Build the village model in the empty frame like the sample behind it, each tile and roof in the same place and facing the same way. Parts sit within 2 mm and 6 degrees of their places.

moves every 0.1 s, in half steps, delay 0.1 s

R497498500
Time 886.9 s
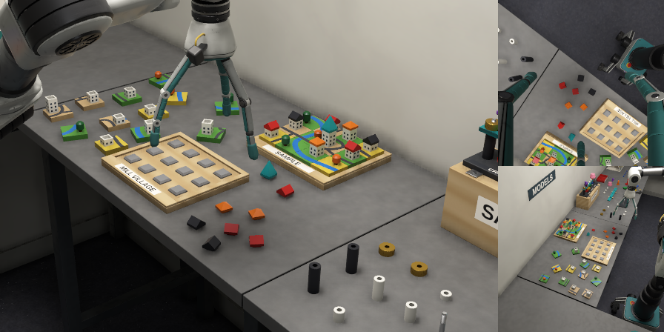C529 R489653549500600500426500568175t500404700i583548700m417548700e450572469

B501504499
B505513496
B510527491
B515540487
B518550484
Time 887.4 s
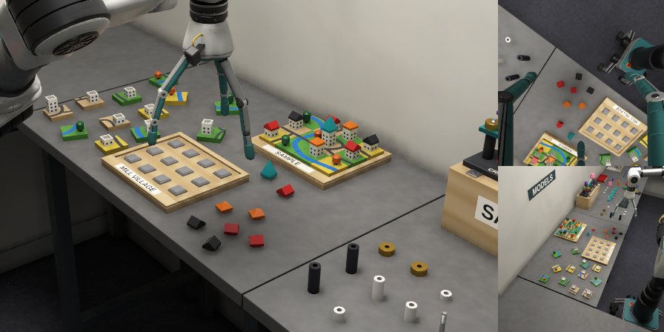C529 R485654554499600500428499569175t500404700i583548700m417548700e443571477

B521557482
B522559481
B522558481
B520553482
B518546484
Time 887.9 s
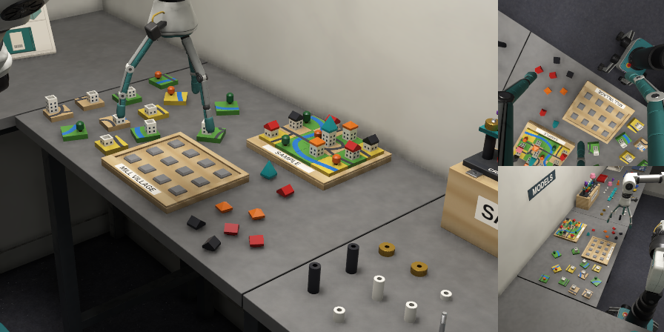C529 R468653576500600499433501574175t500404700i583548700m417548700e423571500

B514536487
B510525491
B505512496
hold
hold
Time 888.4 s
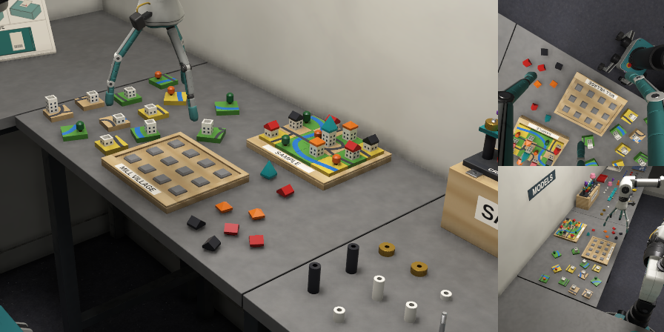C529 R464653584500600500435500576175t500404700i583548700m417548700e416572508

hold
hold
R491494507
hold
hold
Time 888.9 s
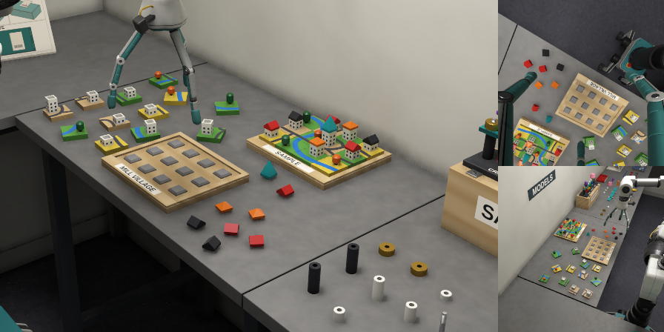C529 R465653583500600500435500576175t500404700i583548700m417548700e416572508

hold
hold
hold
R497508498t500504500i496498500m504498500
R495522497t500510500i492495500m508495500
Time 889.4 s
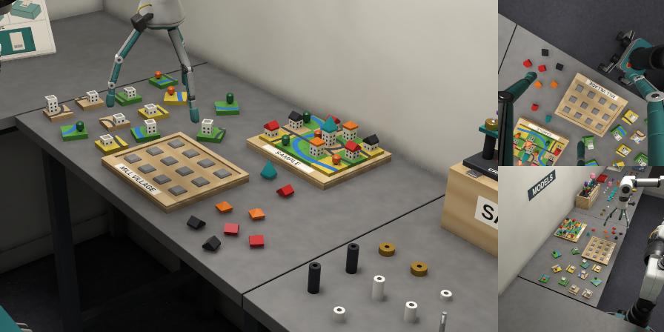C529 R464653583500600500435500576175t500405700i582547700m418547700e416572508

R495544492500498500500t500512500i490494500m510494500
R494562490501496498500t500511500i490495500m510495500
R493580484500494500500t500511500i490495500m510495500
R492592482500492500500t500511500i491495500m509495500
R491600483500488500500t500511500i491494500m509494500
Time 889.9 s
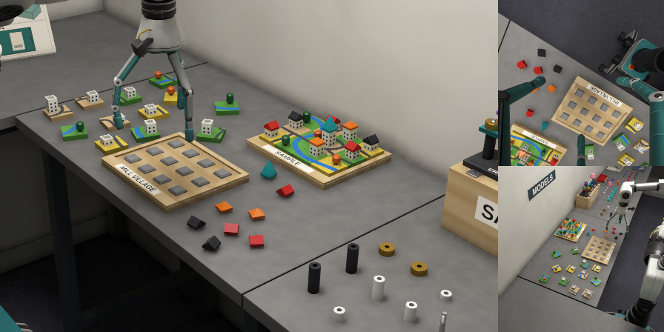C529 R464667580500600500432500574138t500425700i565538700m435538700e419577505

R489602487501486498500t500511500i491494500m509494500
R481600500501486498500t500511500i491494500m509494500
R469592517500486500500t500511500i490495500m510495500
R457568544500486500500t500511500i490495500m510495500
R450542568500484500500t500511500i490495500m510495500
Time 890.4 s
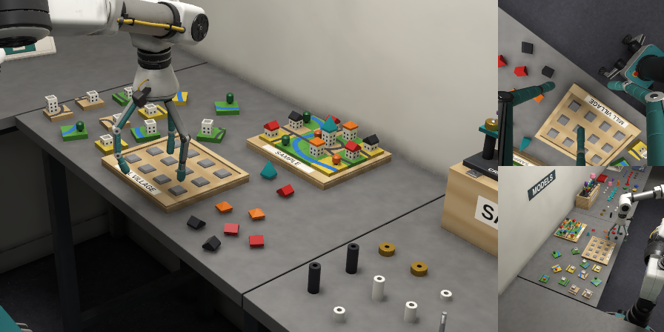C529 R460688582500600500425499566102t500443700i550529700m450529700e427584505

R443518585500484500500t500511500i490494500m510494500
R441504591500484500500t500512500i490494500m510494500
R442496594501486498500t500512500i490494500m510494500
R442490594501486498500t500512500i490494500m510494500
R442488594500486500500t500512500i489494500m511494500
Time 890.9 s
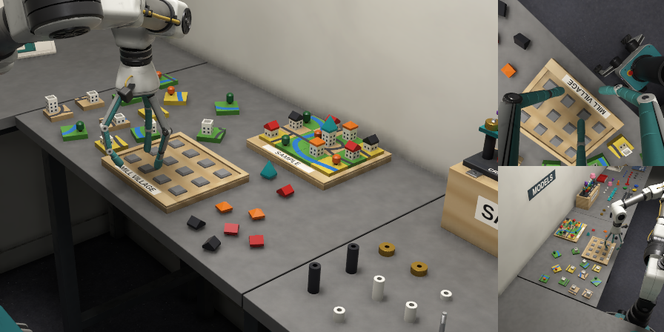C529 R448690600501600500418501557065t500463700i534520700m466520700e440582520

R442490594502486501500t500513500i489494500m511494500
R442492594502484501500t500506500i490494500m510494500
R442492594502484501500t500505500i495497500m505497500e526464606
R442494594502484501500t500503499i497498499m503498499e531484600
R442498594502486501500t500510498i492495497m508495497e541506596
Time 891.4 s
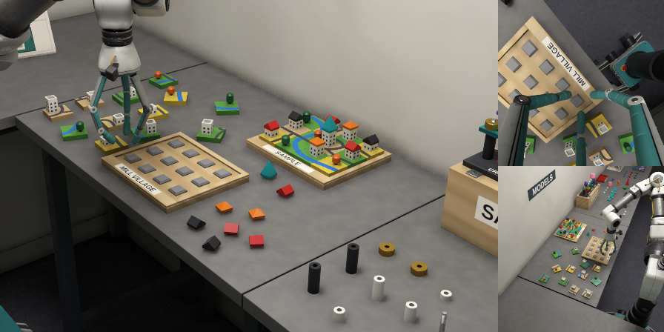C529 R436689621501600499412501547037t500476700i522513700m478513700e446570546

R441506591502488501500t500501500i499499500m501499500e546522595
R443514587502488501500t500498501e548532596
R451528575e550546588
R460538560502492501500e549558574
R473540538e541556548
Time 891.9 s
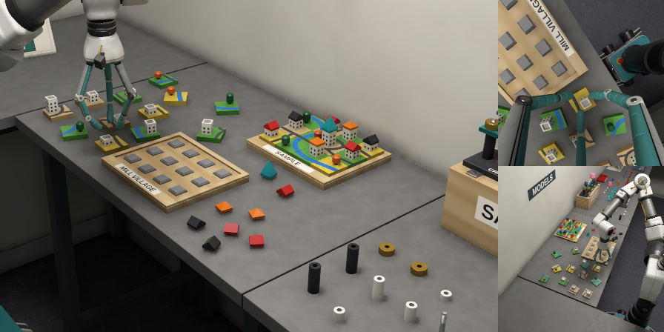C529 R426693638500600499408501540034t500477700i520512700m480512700e456576568

R484534519e531548526
R493522508503500499500
hold
hold
hold
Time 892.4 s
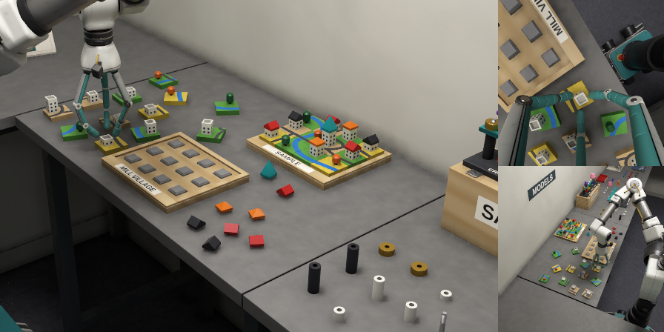C529 R424698641500600500408500539034t500477700i520512700m480512700e460581572

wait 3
R495496501
hold
R495496501
hold
hold
R497512501e514524497
R497524501e523542500
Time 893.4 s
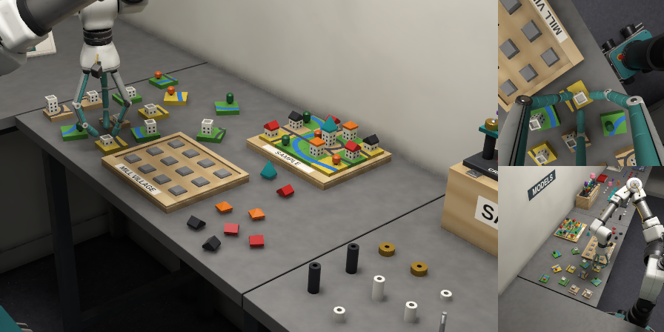C529 R424698641500600500408500539034t500477700i520512700m480512700e459581573

R498528499
R498520499
R497510501
hold
hold
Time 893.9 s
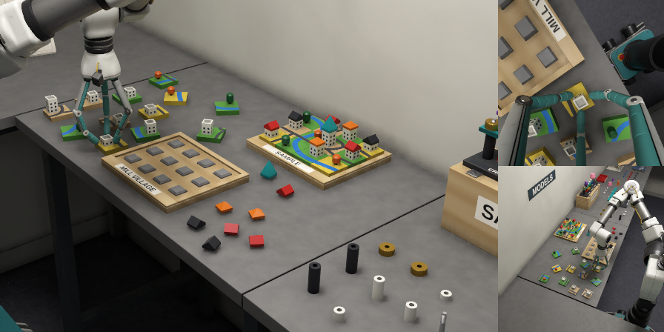C529 R424702641500600500408500539034t500477700i520512700m480512700e462586574

hold
hold
Rt500506500i496498500m504498500
hold
Rt500506500i496497500m504497500
Rt500504500i496497500m504497500
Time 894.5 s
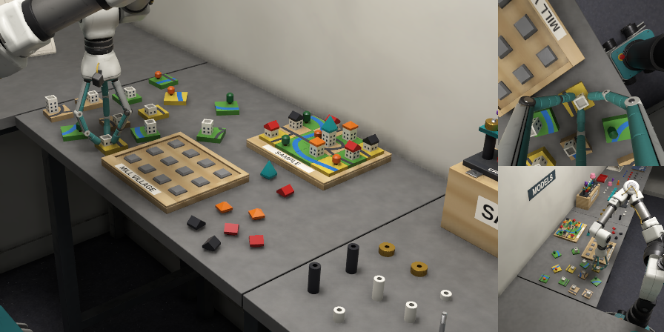C529 R424703641500600500408500539025t500482700i517510700m483510700e462586574

Rt500503499i498499499m503498499
Rt500506498i493497498m508495497
R498494499t500507497i493496497m509494496
R498486499t500508498i492496498m509493497
R505474496500494500500t500505499i496498499m506495498
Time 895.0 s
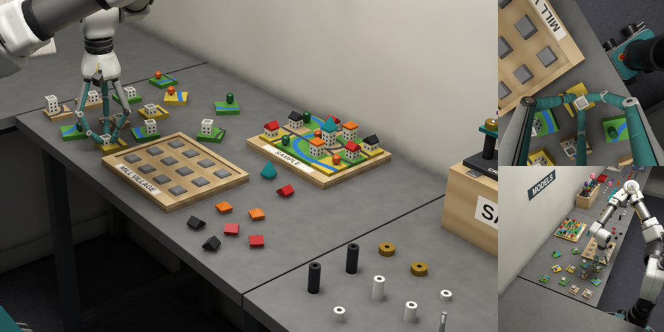C529 R424702641500600500408500539021t500484699i514508699m484510699e462586573

R514464492500482500500
R530458485500464500500
R543458479500448500500m506494498e506522422
R555460474500428500500e508534416
R561466471500412500500e508544416
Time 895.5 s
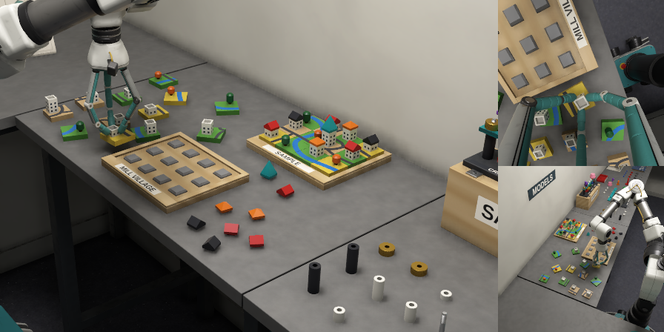C529 R431694638500600501401500512021t500484700i514508699m484510700e463588561

R565472469498400499500e505542421
R565478469499394497500t500507498i495497498m508494497e502542427
R565480469499392497500i494496498m509493497e500540430
R567482470501392498500e498542433
R568484468501394498500e496542437
